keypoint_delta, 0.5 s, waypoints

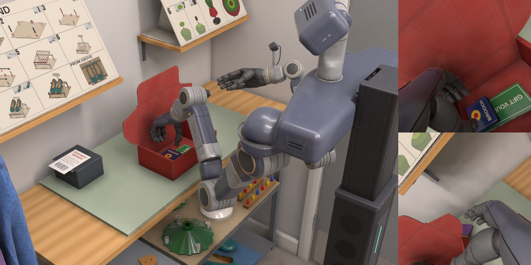R 98 806 1604, -87 23 -43, -38 21 90, 92, tips 15 -5 125, 21 100 126, 4 104 126, -13 102 122, -28 101 104. L -102 928 1430, 0 100 1, 79 1 -62, 42, tips 15 -17 125, 21 -74 125, 4 -74 125, -12 -76 122, -27 -76 109. Base. Camera 1033, 0 53 85, 100 0 0

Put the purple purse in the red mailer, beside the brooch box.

R471493505520582510540580527t500497500i500500500m500498500r501500500l500500500 L507467491457501500496496497t500492500i500506499m500505499r500506500l500504500 B500500500
